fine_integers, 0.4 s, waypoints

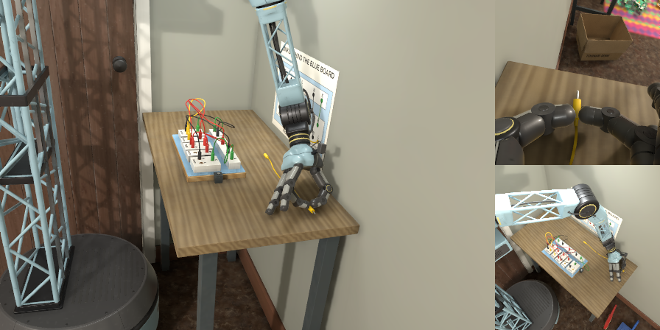R 699 -454 26, 0 -71 -70, -98 -14 14, 3, tips 0 -15 158, 30 98 175, 0 11 161, -30 108 171. Camera 265 -1342 616, 24 86 -44, 97 -23 8
69900,-45428,2557,18986,-15459,6505,288,0,-1476,15836,3034,9792,17487,0,1142,16061,-3035,10752,17064

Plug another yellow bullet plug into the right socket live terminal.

69777,-44543,4426,18969,-15476,6526,0,0,-777,15436,3034,9205,17733,0,-58,15361,-3034,10609,17109
